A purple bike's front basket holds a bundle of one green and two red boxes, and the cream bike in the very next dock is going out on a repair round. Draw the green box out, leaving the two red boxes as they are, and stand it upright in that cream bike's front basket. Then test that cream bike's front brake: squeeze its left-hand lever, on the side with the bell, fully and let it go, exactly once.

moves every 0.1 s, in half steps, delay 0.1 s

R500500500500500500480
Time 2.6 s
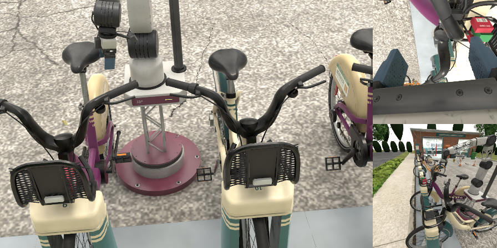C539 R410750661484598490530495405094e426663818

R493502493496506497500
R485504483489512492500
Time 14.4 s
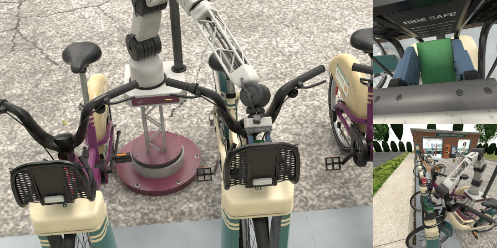C539 R552807586504574433400500494050e479702741

R500538498
R500528500
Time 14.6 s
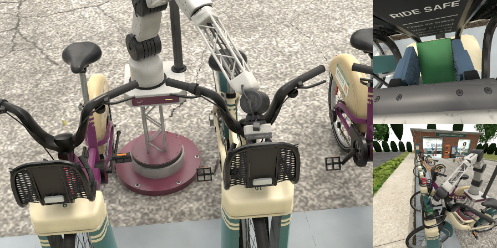C539 R552815585504575433400500495050e481706738

R500512500
hold
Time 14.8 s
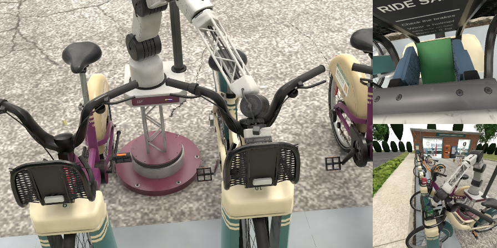C539 R552817585504574433400500494050e481706738

hold
R500500500500500500540
R500500500500500500540
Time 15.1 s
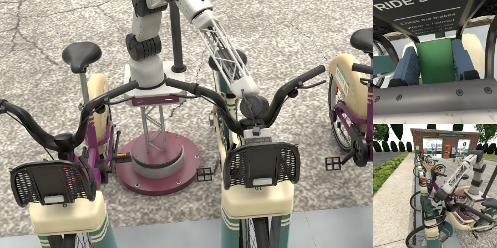C539 R552818585504574433400500494050e481706738

R500500500500500500540
R500500500500500500538
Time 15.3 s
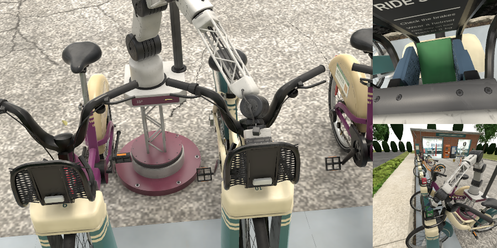C539 R552818585504574433400500494056e481706738

hold
hold
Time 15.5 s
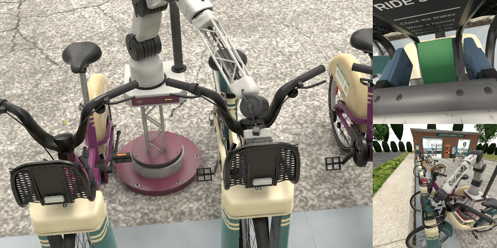C539 R552818585504574433400500494085e481706738

hold
hold
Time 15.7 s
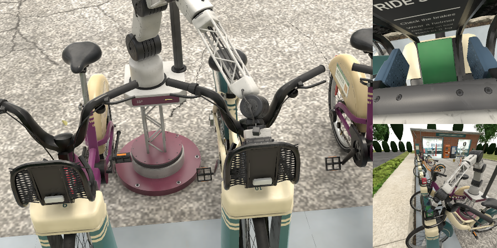C539 R552818585504574433400500494094e481706738

R500498500
R499484504
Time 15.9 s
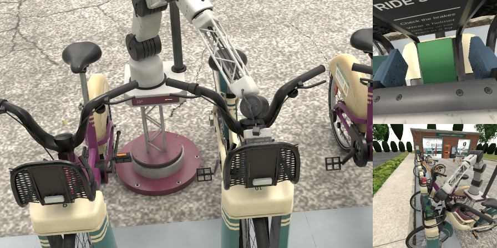C539 R552818585504574433400500494094e481706738

R500466508500500498500
R501440515503500494500
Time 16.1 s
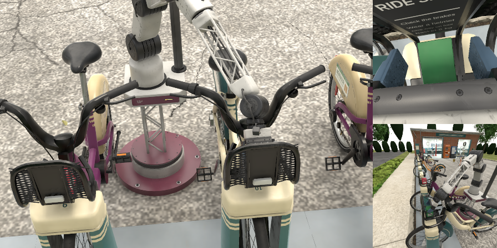C539 R552816586504574433400500494094e480706739

R501422518503502494500
R500404522503502494500
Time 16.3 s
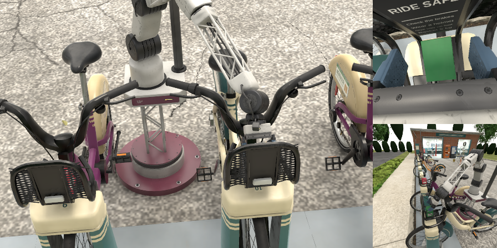C539 R552808588506575434400503495094e478700743

R501400527505500493500
R501392527504500491500
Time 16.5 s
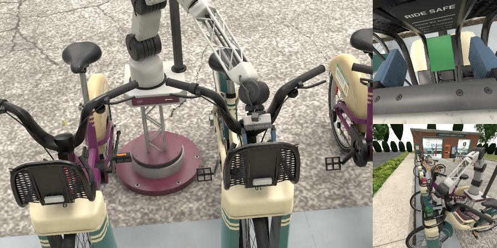C539 R552798590507576435400505495094e476695748

R503396529506502491500
R512402535509502487500
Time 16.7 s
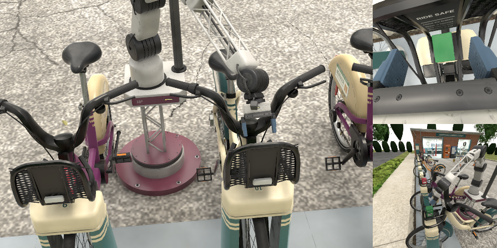C539 R552789592509576436400508495094e474693750

R524406545513504484500
R540420557519508477500
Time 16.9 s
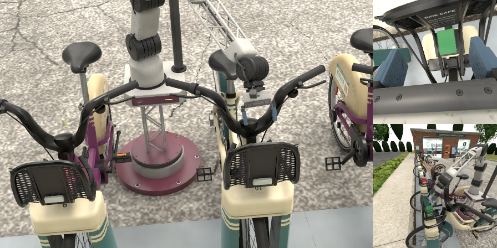C539 R554776597513578439401514497094e471687757

R553434565524510470500
R565452574529510465500
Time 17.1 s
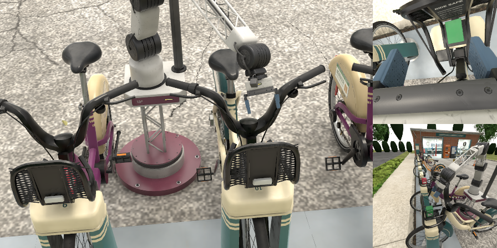C539 R558767604518581444403523502094e470684761

R577470578532510461500
R581480579534512462500
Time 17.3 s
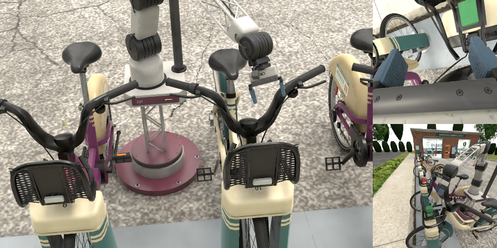C539 R564764610525583450406532507094e470683763

R582484581536514462500
R584490581537516468500
